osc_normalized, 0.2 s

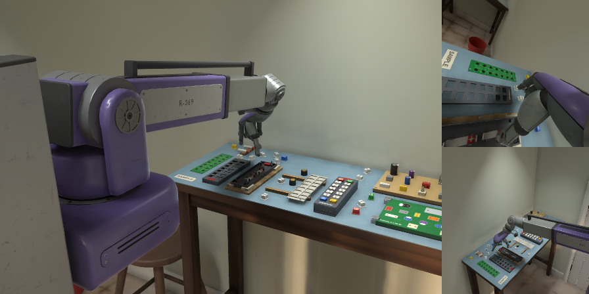R 743 109 76, -2 -3 -100, 53 85 -3, 64, tips 15 -9 122, 15 103 119, 6 37 88, -9 31 78, -19 33 74. Base. Camera -411 -571 559, 78 53 -34, 55 -83 -3

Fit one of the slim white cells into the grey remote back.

[0.025, 0.016, -0.007, 0.000, 0.001, -0.048, -0.08, 0.000, 0.044, 0.001, 0.000, -0.040, 0.007, 0.000, 0.000, 0.000, 0.000, 0.000, 0.000, 0.000, 0.000, 0.000, 0.000, 0.000, 0.000]
